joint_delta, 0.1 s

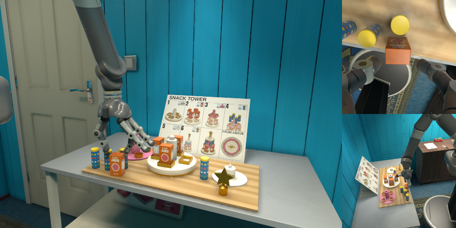R joints -22 42 -9 118 7 24 61, 508 104 120, 1 -3 -100, 44 -90 3, 57, tips 0 -42 176, 30 123 158, 0 39 178, -30 122 159. Torso joints 857. Camera 38 -522 393, 77 61 -19, 62 -78 1

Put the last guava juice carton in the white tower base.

R505525508493510479502492t500505500i500502498m500494500r500503497
